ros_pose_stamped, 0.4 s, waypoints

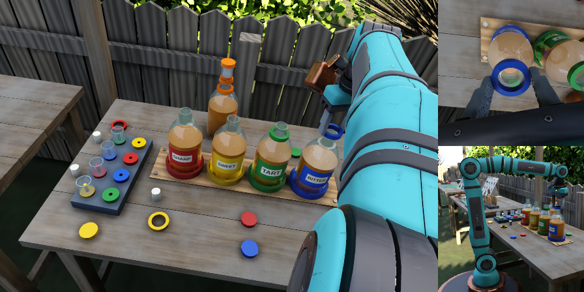R 469 -266 237, 0 0 -100, -3 100 0, 52. Camera -23 169 691, 70 -19 -69, -18 -98 9
pose: {position: {x: 0.4688, y: -0.2657, z: 0.2368}, orientation: {x: 0.015, y: -1.000, z: -0.002, w: 0.001}}
gripper: {position: 0.0518}

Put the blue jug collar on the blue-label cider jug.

pose: {position: {x: 0.4687, y: -0.2663, z: 0.2056}, orientation: {x: 0.015, y: -1.000, z: -0.001, w: 0.001}}
gripper: {position: 0.0470}
